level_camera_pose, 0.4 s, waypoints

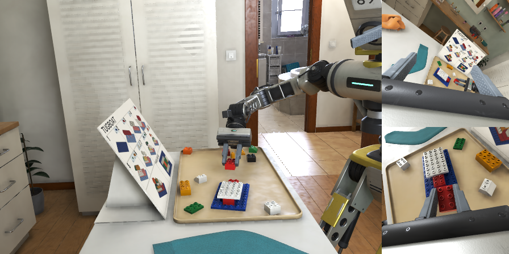R 109 388 996, -23 62 -75, -96 0 30, 30. L 355 48 660, -93 36 7, -9 -42 90, 110. Base. Camera 1263, -1 26 97, 100 5 0
R527597499477562425404500530030 L589512415407536507491458590110 B500500500

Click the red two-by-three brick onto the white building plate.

R527597484481562424403501524000
